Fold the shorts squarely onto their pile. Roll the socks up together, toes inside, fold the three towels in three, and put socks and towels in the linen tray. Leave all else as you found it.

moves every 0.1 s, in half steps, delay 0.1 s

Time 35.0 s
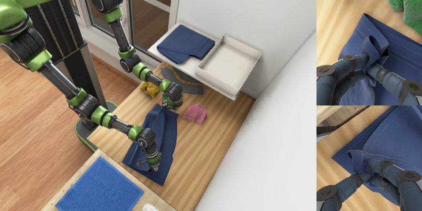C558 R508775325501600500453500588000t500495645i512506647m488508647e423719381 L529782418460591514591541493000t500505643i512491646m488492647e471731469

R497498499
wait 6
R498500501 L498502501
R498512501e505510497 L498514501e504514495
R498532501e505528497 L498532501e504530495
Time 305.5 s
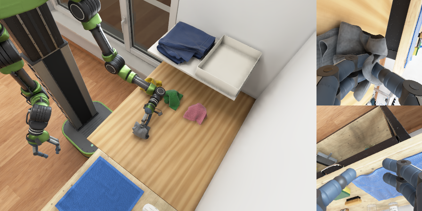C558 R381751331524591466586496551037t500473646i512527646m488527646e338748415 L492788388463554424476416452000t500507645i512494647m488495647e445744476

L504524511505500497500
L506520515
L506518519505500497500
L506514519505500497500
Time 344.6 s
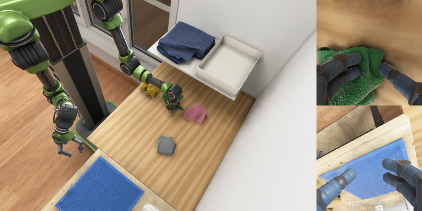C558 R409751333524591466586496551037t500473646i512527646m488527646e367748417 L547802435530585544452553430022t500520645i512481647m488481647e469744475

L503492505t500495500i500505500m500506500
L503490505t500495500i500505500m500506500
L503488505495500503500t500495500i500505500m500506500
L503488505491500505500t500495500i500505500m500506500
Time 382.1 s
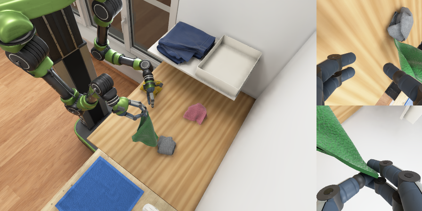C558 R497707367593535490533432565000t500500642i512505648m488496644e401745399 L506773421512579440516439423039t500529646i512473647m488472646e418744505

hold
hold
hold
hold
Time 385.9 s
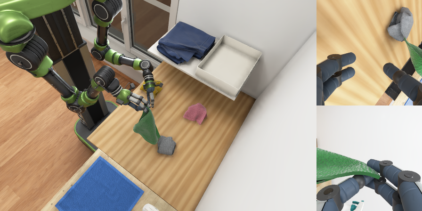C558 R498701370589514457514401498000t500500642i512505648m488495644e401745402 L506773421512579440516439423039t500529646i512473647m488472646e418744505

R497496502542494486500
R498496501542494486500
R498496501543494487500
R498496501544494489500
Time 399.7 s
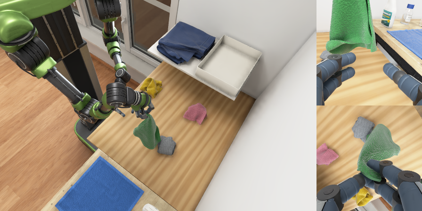C558 R498707366521598504409521465000t500501642i512505648m488495644e428728380 L470756394547526416413499451039t500529646i512473647m488472646e432740531

hold
L497498499
hold
hold
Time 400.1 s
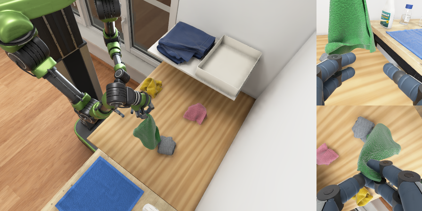C558 R498707366521598504409521465000t500501642i512505648m488495644e428728380 L470756393547526415413500452039t500529646i512473647m488472646e432740531

hold
L502502492t500499500i500502500
L505506481t500491498i500507498m500506499
L508510466t500497500i500504500m500503500
L511516455t500492498i500507498m500506499
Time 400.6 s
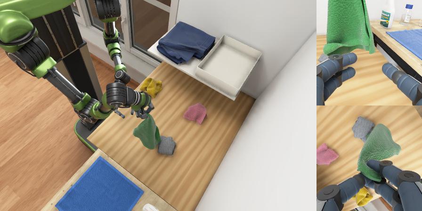C558 R498707366521598504409521465000t500501642i512505648m488495644e428728380 L471757391547526415413500452031t500524645i512477646m488475646e433741528

L515518448t500483494i500514496m500514496
L517518445t500497500i500503500m500503500
L520518445t500505502i500496501m500498501
L520516445
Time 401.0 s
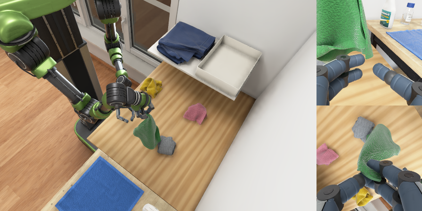C558 R498707366521598504409521465000t500501642i512505648m488495644e428728380 L474760381547526415413500451019t500518644i512483645m488481645e436745519

L523516446i500494501
L522516449
L519514455
L515510466
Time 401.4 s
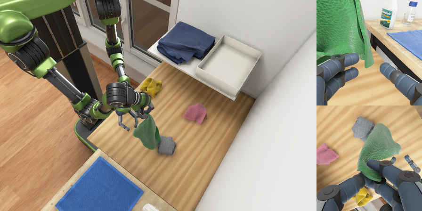C558 R498707366521598504409521465000t500501642i512505648m488495644e428728380 L478763372547526415413500451030t500524645i512477646m488477646e439747510

L509504479
L504500491
hold
hold
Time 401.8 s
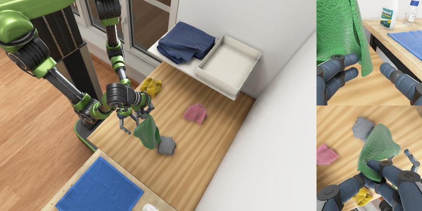C558 R498707366521598504409521465000t500501642i512505648m488495644e428728380 L479764370547526415413500452030t500524645i512477646m488477646e440748507

hold
Lt500496500i500503500m500503500
Lt500495500i500504500m500504500
hold
Lt500495500i500504500m500504500
Lt500495500i500504500m500504500
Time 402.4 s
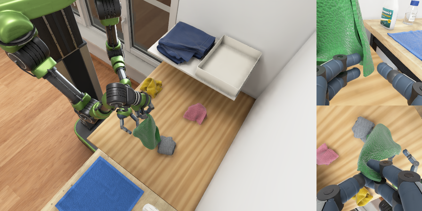C558 R498707366521598504409521465000t500501642i512505648m488495644e428728380 L479764370547526415413500452021t500519645i512481646m488481646e440748507

Lt500495500i500504500m500504500
Lt500495500i500504500m500504500
Lt500495500i500504500m500504500
Lt500495500i500504500m500504500
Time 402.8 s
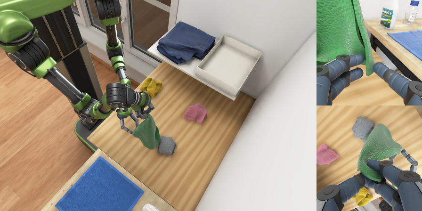C558 R498707366521598504409521465000t500501642i512505648m488495644e428728380 L479764370547526415413500452011t500513645i512485646m488486646e440748507

Lt500495500i500504500m500504500
Lt500495500i500504500m500504500
Lt500495500i500504500m500504500
Lt500495500i500504500m500504500
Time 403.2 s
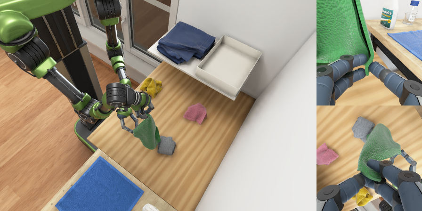C558 R498707366521598504409521465000t500500642i512505648m488495644e428728380 L479764370547526415413500452001t500507646i512489647m488490647e440748507

Lt500495500i500505500m500505500
Lt500494500i500505500m500505500
Lt500498499i500506499m500506499
Li500508499m500507499
Lt500498498m500508499
Li500508499m500508499
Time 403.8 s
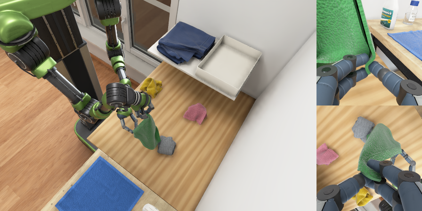C558 R498707366521598504409521465000t500500642i512505648m488495644e428728380 L479764370547526415413500452000t500509647i512492648m488493648e440748507

Lt500490496i500507497m500507497
Lt500478489i500516492m500515492
Lt500467480i500524486m500523486
Lt500466477i500527484m500525484
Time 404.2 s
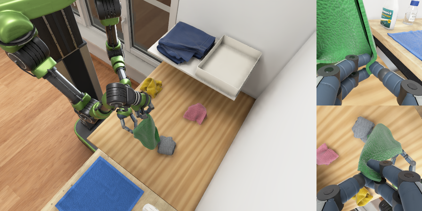C558 R498707366521598504409521465000t500500642i512505648m488495644e428728380 L479764370547526415413500452000t500506646i512494647m488496647e440748507

hold
Lt500469479m500524486
hold
hold
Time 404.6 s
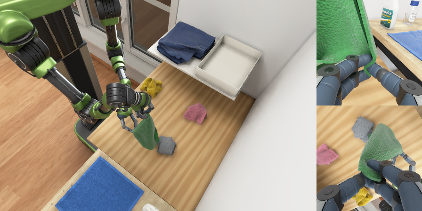C558 R498707366521598504409521465000t500500642i512505648m488495644e428728380 L479764370547526415413500452000t500505645i512495647m488497646e440748507

hold
hold
L498500501
hold
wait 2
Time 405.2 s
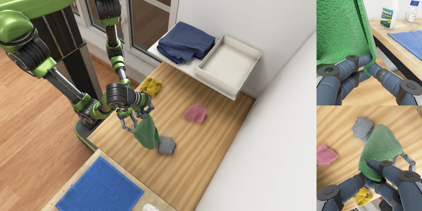C558 R498707366521598504409521465000t500500642i512505648m488495644e428728380 L480764370547526415413500452000t500505645i512495647m488497646e440748507

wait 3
R496498500503498496500 L504500511503500494500
R496498500503498494500 L511498524508500489500
R493500499506496490500 L522496540513500482500
R491500500508494489500 L531492551517498477500
R488500500508494486500 L538490559519498473500
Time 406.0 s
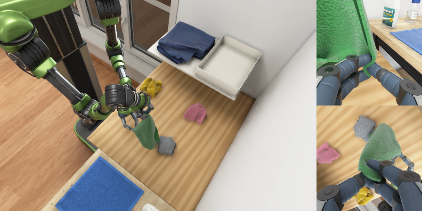C558 R498707366524597507410525464000t500501642i512505648m488495644e425729379 L482763374548526417413508452000t500505645i512495647m488497646e438747510

R489500501510492485500 L539488561520498470500
R489502501510492485500 L541486562520498470500
R489502501510492485500 L540482560522498469500
R488502502510494485500 L542480559522496469500
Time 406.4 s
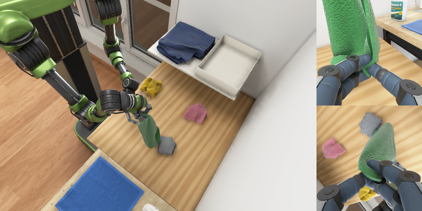C558 R497707366531594513414534462000t500501642i512505648m488495644e421732378 L489762384553528420416528453000t500505645i512495647m488497646e433746514

R488502502509494483500 L542478559522496469500
R488502502509492483500 L543474556522496469500
R488504502509492483500 L542470554522498469500
R488506502510492485500 L541466553522498469500
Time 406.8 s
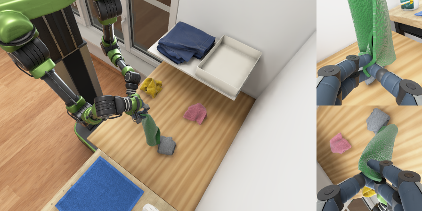C558 R495708366539590520419544460000t500501642i512506648m488495644e416735378 L496758394559528424423548457000t500504645i512495647m488497646e430745516

R488508502510492485500 L541466553522498469500
R489508504510492485500 L540464551524496468500
R489512504511492482500 L539464549523496467500
R489516504511492482500 L540462547522496465500
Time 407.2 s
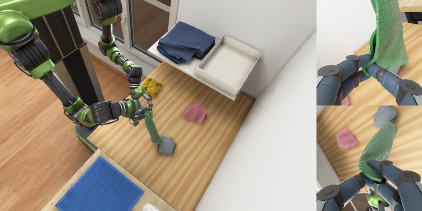C558 R493709367545585527425553459000t500501642i512506648m488495644e410737379 L503752403565526429434566464000t500504645i512495647m488497646e427745516

R489522504511492482500 L539464545520496466500
R488526502509492483500 L539466540520496466500
R490530503509492483500 L538466536520496466500
R490534503511492482500 L538466531522496465500
